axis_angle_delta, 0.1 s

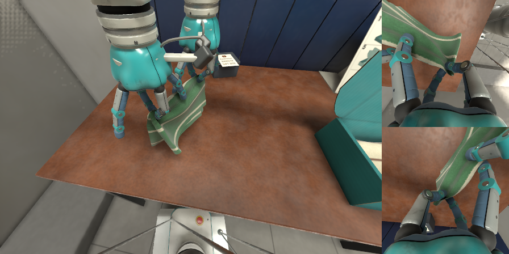R 455 -18 169, 2 0 -100, 71 70 1, 0, tips 0 -5 121, 76 0 122, 0 8 122, -75 0 122. L 333 72 167, -1 1 -100, -71 -70 0, 0, tips 0 8 121, 76 0 122, 0 -6 119, -75 0 122. Base. Head 0 52. Camera 151 0 351, 61 0 -79, 0 -100 0

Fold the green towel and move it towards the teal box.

right position: 0.2 -1.6 0.2; rotation: 0.00 0.06 -1.00 6.5; thumb: 0.0 1.3 -0.8; index: 0.0 0.0 0.0; middle: 0.0 -2.1 -1.4; ring: 0.0 0.0 0.0
left position: 1.2 -0.3 0.2; rotation: 0.01 0.01 -1.00 6.6; gripper: 0.0; thumb: 0.0 -1.1 -0.7; index: 0.0 0.0 0.0; middle: 0.0 1.4 -0.9; ring: 0.0 0.0 0.0
base: 0.0 0.0 0.0
